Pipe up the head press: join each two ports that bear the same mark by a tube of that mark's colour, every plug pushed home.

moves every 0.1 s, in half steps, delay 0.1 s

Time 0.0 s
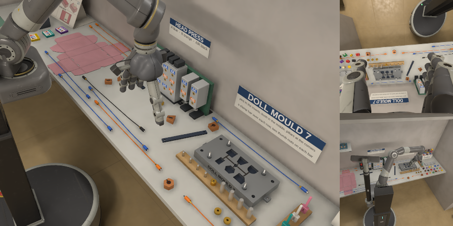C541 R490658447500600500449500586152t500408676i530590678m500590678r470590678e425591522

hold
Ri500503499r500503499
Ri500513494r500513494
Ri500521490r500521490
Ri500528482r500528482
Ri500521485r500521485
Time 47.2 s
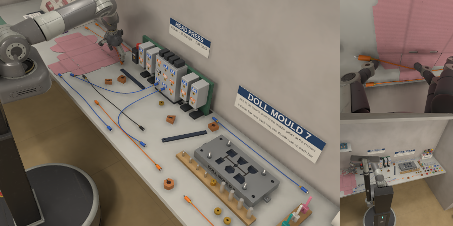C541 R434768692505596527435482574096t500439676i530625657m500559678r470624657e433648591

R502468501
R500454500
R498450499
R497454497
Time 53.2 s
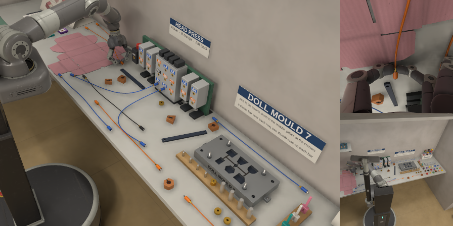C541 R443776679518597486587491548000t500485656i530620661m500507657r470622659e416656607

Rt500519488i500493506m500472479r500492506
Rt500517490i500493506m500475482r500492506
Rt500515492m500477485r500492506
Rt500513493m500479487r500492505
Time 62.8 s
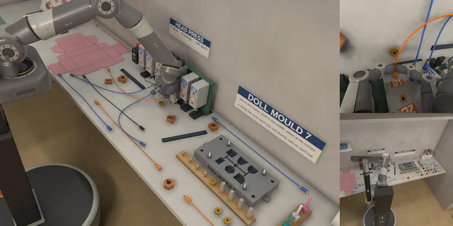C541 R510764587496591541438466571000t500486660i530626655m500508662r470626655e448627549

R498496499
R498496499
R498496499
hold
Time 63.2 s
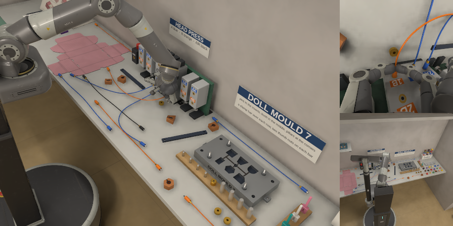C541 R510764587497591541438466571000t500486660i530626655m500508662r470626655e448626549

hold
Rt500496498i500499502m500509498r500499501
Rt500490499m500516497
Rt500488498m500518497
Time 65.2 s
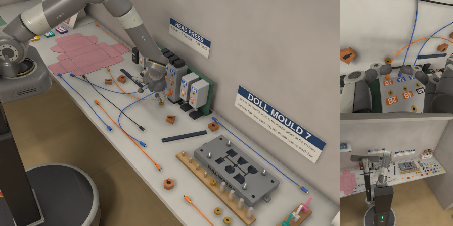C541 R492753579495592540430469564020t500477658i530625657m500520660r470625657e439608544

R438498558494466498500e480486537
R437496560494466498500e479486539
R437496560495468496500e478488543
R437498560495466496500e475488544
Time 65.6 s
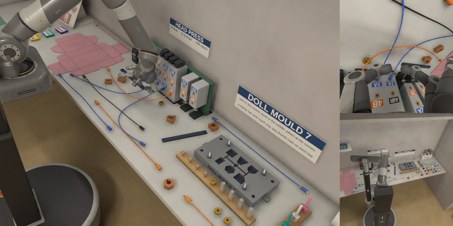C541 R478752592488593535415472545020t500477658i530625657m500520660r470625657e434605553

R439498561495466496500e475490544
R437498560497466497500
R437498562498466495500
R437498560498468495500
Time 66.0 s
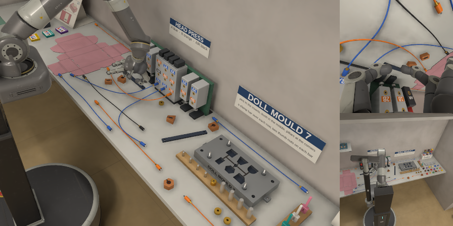C541 R464752605483594528405477522020t500477658i530625657m500520660r470625657e428603562

R437496560498468495500
R439496561498466495500
R439498561499466493500e471498538
R437498560501466494500e469498537
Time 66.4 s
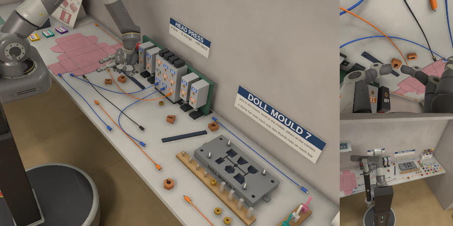C541 R450751618481596522402481498020t500477658i530625657m500520660r470625657e421601571

R436498560500466496500e457498549
R435498561500466496500e454500552
R437500560501468494500
R439504557501468494500e454506548
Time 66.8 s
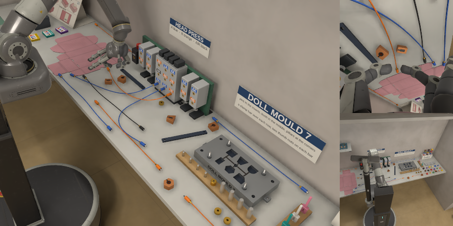C541 R436751632480597517405486472020t500477658i530625657m500520660r470625657e412601582

R441508553501468494500e456510547
R444514550502472494500e467512538
R449516543502476496500e467514538
R457518534502478496500e467516536
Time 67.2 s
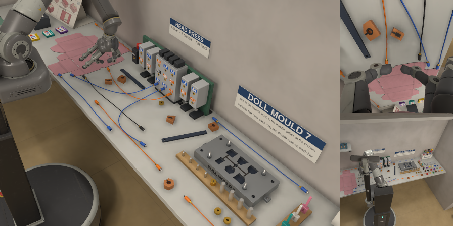C541 R424754643481597513413490451020t500477658i530625657m500520660r470625657e403604591

R465520526502484496500e477516527
R478514517501490498500e489510515
Re498504506
hold
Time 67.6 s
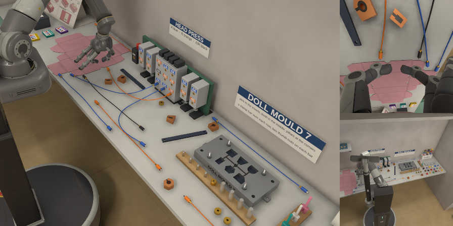C541 R417757648482598512419492442020t500477658i530625657m500520660r470625657e400606595

R501500498
hold
R508520501502500501500
R524552506
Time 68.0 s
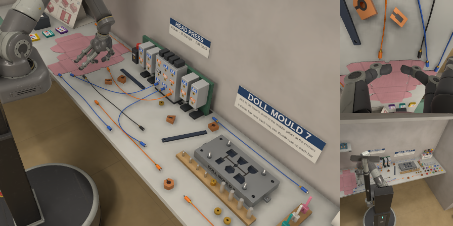C541 R417757648481598512419492442020t500477658i530625657m500520660r470625657e401608596

R537570511
R543568521
R537552520
R526538515
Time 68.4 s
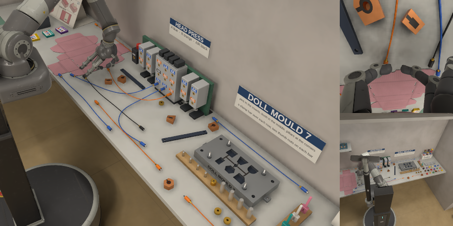C541 R425771651481597512419491442020t500477658i530625657m500520660r470625657e408621601

R515526511
R503520503
R499512502
R498504499
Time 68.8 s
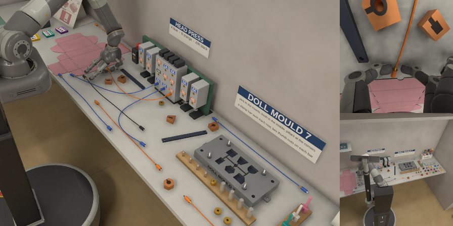C541 R428776653481597512419492442018t500479656i530625657m500520660r470625657e409625602

Rt500498502
hold
Rt500497503
Rt500502502m500495500
Rt500503502
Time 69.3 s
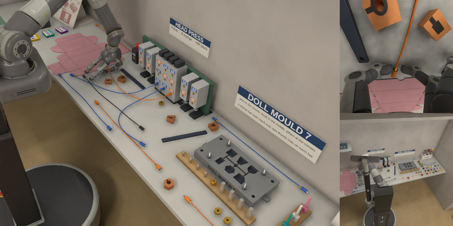C541 R428776653482597513419492442017t500479657i530625657m500520660r470625657e409625602

Rt500503501m500495500
Rt500503501m500495500
Rt500503501m500495500
Rm500495500
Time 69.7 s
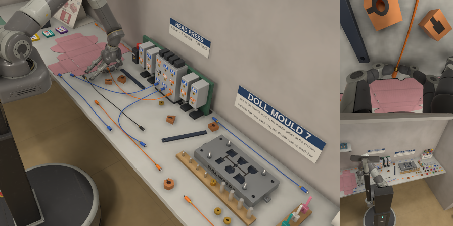C541 R428776653482597513419492442007t500483657i530625657m500513660r470625657e409625602

Rt500503501m500495500
Rt500499500m500499499
Rt500506496i500497503m500487491r500496503
Rt500514491i500494506m500475482r500493506
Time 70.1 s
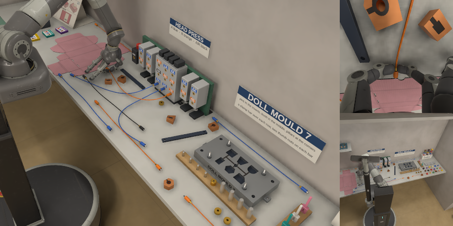C541 R428776653482597513419492442004t500484657i530625657m500511659r470624657e409625602

Rt500520487i500493506m500469475r500493506
Ri500492506m500472479r500492506
Rt500517490i500492506m500475482r500492506
Rt500515492i500492506m500477485r500492506
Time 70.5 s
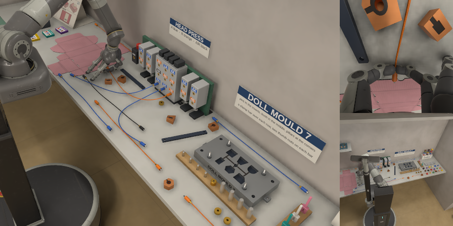C541 R428777653481597512419492442000t500486656i530617664m500507658r470615665e409626602

Rt500513493i500492506m500479487r500492505
Rt500511494i500492505m500482489r500492505
Rt500512494i500494504m500481488
hold
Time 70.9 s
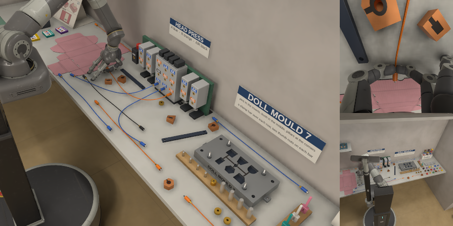C541 R428776653481597512419491442000t500486656i530614666m500507659r470606671e409626603

Rt500513493i500493504m500480487
Rm500479486
R494494498
R490478493502502501500t500514492i500492505m500477485
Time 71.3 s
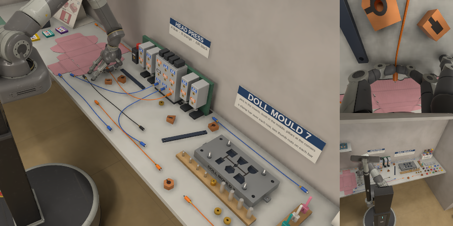C541 R428776653481597512419491442000t500487657i530611667m500508660r470605671e409625602

R478452486502506501500t500515491m500476483r500499501
R462426473500514500500i500494504r500496502
R463404469500522500500t500514492i500492504m500478485r500494503e462406456
R481390472499532502500t500512494i500491504m500481488r500494503
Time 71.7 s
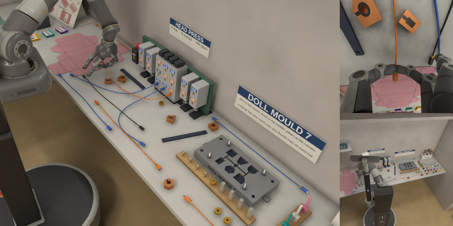C541 R421761648482597515413492451000t500487657i530603672m500507660r470602673e403610596

R506402470500544504500t500514492i500493504m500478485r500494503
R523432466500554504500t500516490i500495502m500475482r500495502
R533466462499560506500t500518488m500471478
R540488463499560506500i500499500
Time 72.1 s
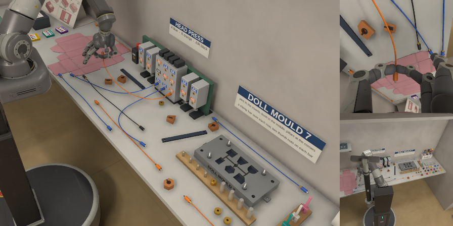C541 R425745641486597521401489488000t500487658i530595676m500508661r470595676e398596586

R545500460500560504500t500519487i500502499m500470477r500501500
R545504460500560504500i500503499m500469476r500502499
R542506462501560503500t500520486m500469475r500502499e520494478
R544506462503560503500e521492476
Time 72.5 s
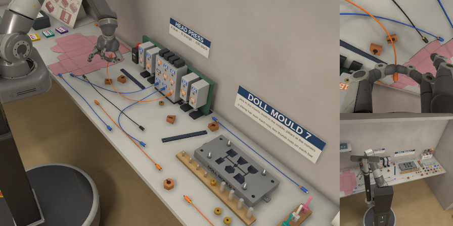C541 R435746633495596527407486533000t500487658i530597675m500507661r470596675e401594581

R544506462503560503500t500521485m500468473e519496482
R546508468504558502500e517500486
R554516486502550501500i500499501m500467472e522512500
R565528506502538501500t500522484m500466471r500499501e526532520
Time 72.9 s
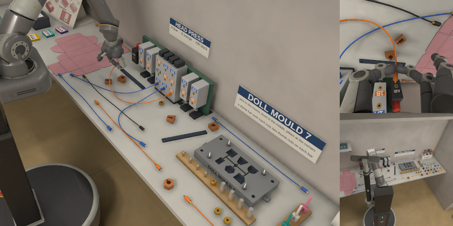C541 R446748627505596529430483569000t500488658i530598675m500508661r470597675e406595579

R569536527502524501500e525546534
R566538543i500498501r500498501e521556544
R557528546e515550541
R543514536e507534529
